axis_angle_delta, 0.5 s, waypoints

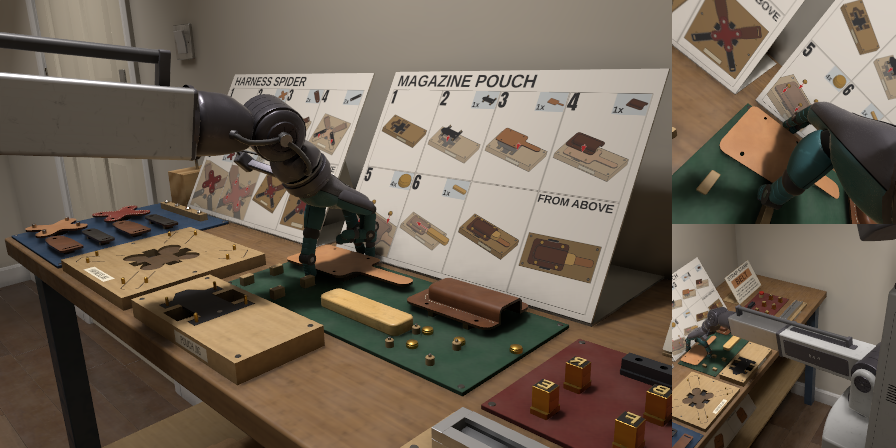R 852 -53 17, 0 1 -100, 99 13 0, 91, tips 15 -6 122, 24 99 120, 6 100 123, -9 31 78, -18 32 70. Base. Camera 385 -740 306, 54 80 -28, 82 -57 -6

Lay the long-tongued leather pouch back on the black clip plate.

position: 0.0 0.0 0.0; gripper: 6.6; thumb: 0.0 1.4 0.0; index: 0.0 -0.7 0.2; middle: 0.0 -0.9 0.0; ring: 0.0 -0.1 -0.2; little: 0.1 0.0 -0.1
base: 0.0 0.0 0.0
